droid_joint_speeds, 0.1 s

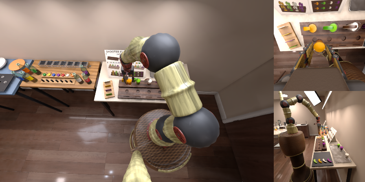R joints -6 -5 63 83 -1 39 30, 518 46 231, 1 -1 -100, -40 -92 1, 49. Torso joints 423. Camera 34 169 1033, 41 -16 -90, -37 -93 0

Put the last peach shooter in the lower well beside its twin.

[-0.22, 0.41, 0.19, -0.19, 0.00, -0.41, 0.22, 0.67, 0.000]
